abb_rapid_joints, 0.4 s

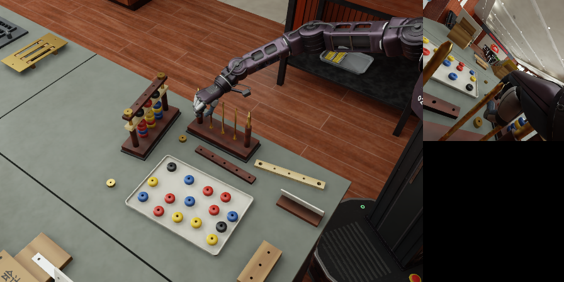R joints 57 55 -73 53 -33 20 106, 643 -379 123, 43 13 -89, 85 28 45, 8, tips 15 25 90, 15 54 91, 6 37 62, -8 34 55, -18 33 50. Torso joints 718. Base. Camera 923 511 1061, -22 -62 -75, -94 34 -1
MoveAbsJ [57.5,54.7,-72.8,53.2,-33.1,20.3,105.6], vmax, fine, tool0;
g_MoveTo 8.1;
Set_thumb [14.8,24.7,90.2];
Set_index [14.6,54.2,91.3];
Set_middle [5.6,36.5,62.0];
Set_ring [-8.5,33.9,55.4];
Set_little [-18.2,32.8,49.5];
Set_torso [718.0];
Set_base [0.0,0.0,0.0];

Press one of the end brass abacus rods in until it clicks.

MoveAbsJ [71.0,63.2,-86.5,68.0,-39.6,16.9,121.1], vmax, fine, tool0;
g_MoveTo 8.4;
Set_thumb [14.7,24.1,90.4];
Set_index [14.7,54.9,91.6];
Set_middle [5.6,36.6,61.5];
Set_ring [-8.8,34.2,54.9];
Set_little [-18.0,32.7,48.9];
Set_base [0.1,0.1,0.0];
